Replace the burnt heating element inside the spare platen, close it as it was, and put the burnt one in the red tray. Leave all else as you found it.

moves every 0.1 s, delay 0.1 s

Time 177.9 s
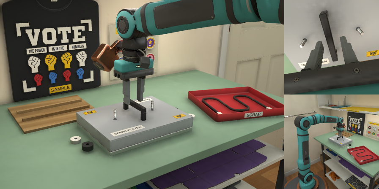C519 R492583475499600501418500443044

R458487474499481499500
R451502470499477500500
R449509469499476500500
R448512469500475500500
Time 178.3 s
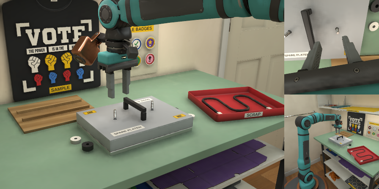C519 R479580467500600500432500427044

R449514469500475500500
R449517469500475501500
R453523471500476501500
R457531474499477501500
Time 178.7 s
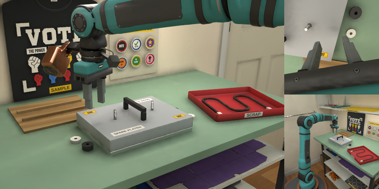C519 R463586457500600501454501411044

R466537479499482500500
R477541486499488500500
R488534492
R495522496
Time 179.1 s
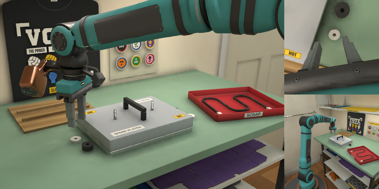C519 R454598452501600500468500405044

hold
hold
hold
hold
R501509500
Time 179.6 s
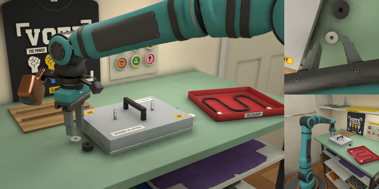C519 R453600452500600500469500405044

R501518499
R501523499
R501521499
R501514500
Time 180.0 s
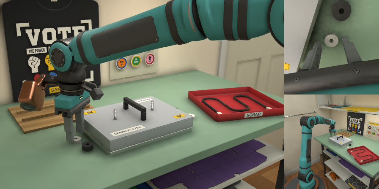C519 R453606451500600500469500405044

hold
hold
hold
R501499499500500501460
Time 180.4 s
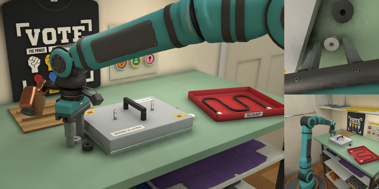C519 R453608452500600500469500405044

R501499499500500501460
R502499499500500500464
R502499500
hold
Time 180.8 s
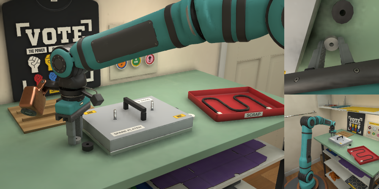C519 R453608451500600500469500405027

R501499500
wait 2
R504480501
R508462503500499501500
R514451506500492501500
